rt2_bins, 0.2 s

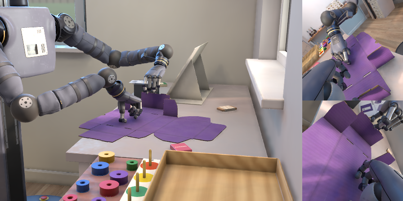R 486 109 0, 18 -2 -98, 19 98 2, 31, tips 15 15 107, 16 80 108, 6 43 74, -10 40 66, -21 39 60. L 471 311 70, 1 -15 -99, 0 99 -15, 28, tips 16 -18 106, 16 -79 108, 6 -43 74, -10 -40 66, -22 -39 60. Base. Camera 1200 -1144 436, -43 87 -24, 89 45 0

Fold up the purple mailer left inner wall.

0 128 128 128 128 128 128 154 128 128 128 128 128 128 128 128 128 128 128 128 128 128 128 128 111 127 112 128 127 182 128 128 128 128 128 128 128 128 128 128 128 128 128 128 128 128 128 128
